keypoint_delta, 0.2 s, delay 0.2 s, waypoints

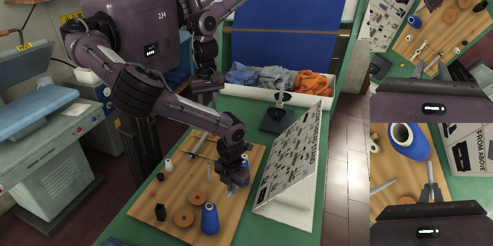R 107 680 552, 7 100 6, 72 -1 -70, 11. L 43 445 735, 0 100 0, -99 0 -15, 36. Base. Camera 756, -5 57 82, 100 9 0

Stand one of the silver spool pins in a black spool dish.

R470465479577478541556479553 L499500500501500499501500498 B500500500
